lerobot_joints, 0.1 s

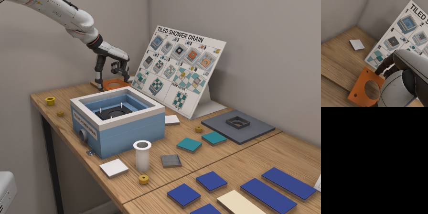R joints 21 33 84 -46 41 48, 727 -315 61, 1 -1 -100, 57 -82 1, 68, tips 22 5 177, 21 125 178, 9 64 90, -15 60 80, -31 59 72. Torso joints 458. Base. Camera -486 -464 492, 91 -4 -41, -3 -100 1
{"j1.pos": 20.8, "j2.pos": 32.9, "j3.pos": 84.3, "j4.pos": -46.4, "j5.pos": 41.3, "j6.pos": 48.1, "grip.pos": 50, "thumb_x.pos": 21.8, "thumb_y.pos": 4.9, "thumb_z.pos": 176.6, "index_x.pos": 20.8, "index_y.pos": 124.7, "index_z.pos": 178.3, "middle_x.pos": 8.9, "middle_y.pos": 64.0, "middle_z.pos": 89.6, "ring_x.pos": -14.5, "ring_y.pos": 60.2, "ring_z.pos": 79.7, "little_x.pos": -31.3, "little_y.pos": 59.4, "little_z.pos": 72.1, "t1.pos": 457.7, "forward.pos": 0.0, "left.pos": 0.0, "turn_left.pos": 0.0}

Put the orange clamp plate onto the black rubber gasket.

{"j1.pos": 21.9, "j2.pos": 27.6, "j3.pos": 85.2, "j4.pos": -43.2, "j5.pos": 45.4, "j6.pos": 41.7, "grip.pos": 39, "thumb_x.pos": 22.3, "thumb_y.pos": 19.0, "thumb_z.pos": 177.3, "index_x.pos": 22.4, "index_y.pos": 110.6, "index_z.pos": 178.7, "middle_x.pos": 8.9, "middle_y.pos": 64.1, "middle_z.pos": 89.6, "ring_x.pos": -14.8, "ring_y.pos": 60.6, "ring_z.pos": 79.6, "little_x.pos": -30.6, "little_y.pos": 59.0, "little_z.pos": 72.3, "t1.pos": 457.7, "forward.pos": 0.0, "left.pos": 0.0, "turn_left.pos": 0.0}
